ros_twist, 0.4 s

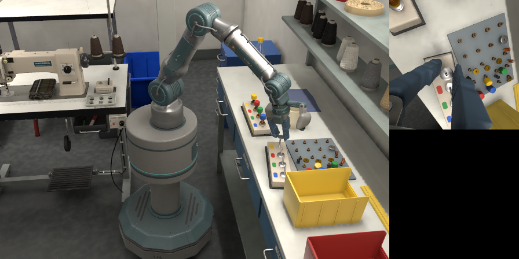R 555 -214 91, 23 11 -97, 88 -45 16, 28. Camera 357 -1580 1025, -10 82 -56, 99 12 0

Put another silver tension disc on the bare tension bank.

twist: {linear: {x: 0.000, y: -0.003, z: -0.014}, angular: {x: 0.00, y: 0.00, z: 0.00}}
gripper: {position: 0.023}
